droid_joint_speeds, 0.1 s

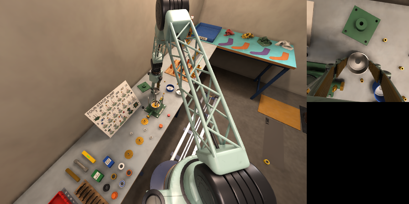R joints -10 66 90 0 24 -44, 863 151 844, 0 0 -100, 82 -58 0, 91. Torso joints 343. Base. Head -2 55. Camera 52 207 1761, 58 -2 -82, -4 -100 0

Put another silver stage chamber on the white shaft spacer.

[0.00, 0.00, 0.00, 0.00, 0.00, 0.00, 0.55, 0.000, 0.000, 0.000, 0.00, 0.00, 0.00]
